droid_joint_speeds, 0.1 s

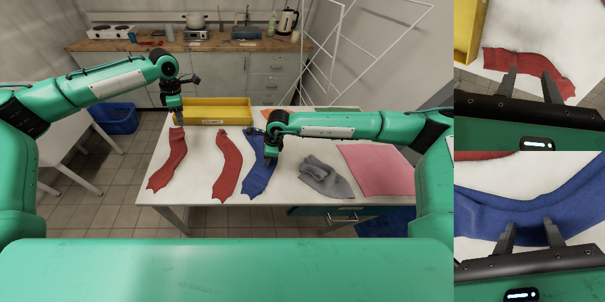R joints 86 42 -103 112 -99 77 -10, 517 -172 880, 0 -1 -100, 99 -15 0, 48. L joints 91 39 -87 96 91 -94 -18, 616 188 1023, -1 0 -100, -97 -26 1, 42. Torso joints 643. Base. Head 0 52. Camera 131 0 1428, 62 0 -79, 0 -100 0

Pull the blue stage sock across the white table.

[-0.02, 0.00, -0.01, -0.01, -0.02, -0.02, 0.00, 0.56, 0.00, 0.00, 0.00, 0.00, 0.00, 0.00, 0.00, 0.61, 0.000, 0.000, 0.000, 0.00, 0.00, 0.00]
